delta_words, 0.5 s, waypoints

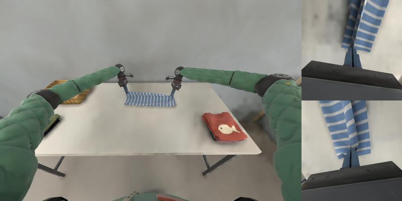R 190 575 692, -22 95 -23, 4 24 97, 2. L -219 572 732, 20 95 -26, -4 -26 -97, 2. Base. Head 0 42. Camera 1432, 0 68 73, 100 0 0

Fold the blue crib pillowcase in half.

R right 6 down 10 away 23 tipaway 14 tipright 1 close 2 L right 4 down 14 away 20 tipaway 0 open 1 B500500500
